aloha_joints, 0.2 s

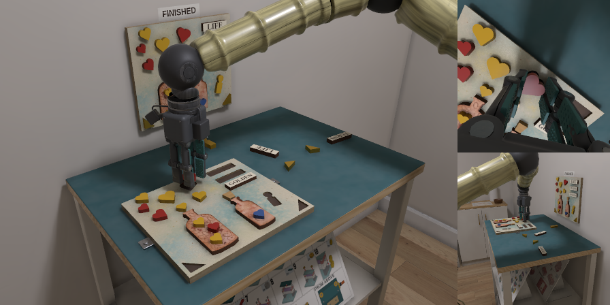R joints 116 11 67 91 -63 -73 -123, 722 147 49, 0 1 -100, 24 -97 -1, 31. Torso joints 462. Base. Camera 157 582 477, 63 -62 -47, -71 -70 -2
[2.021, 0.184, 1.167, 1.587, -1.105, -1.274, -2.144, 0.28, 0.462, 0.000, 0.000, 0.000]

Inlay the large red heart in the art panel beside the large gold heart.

[2.019, 0.184, 1.165, 1.587, -1.107, -1.272, -2.143, 0.22, 0.462, 0.000, 0.000, 0.000]
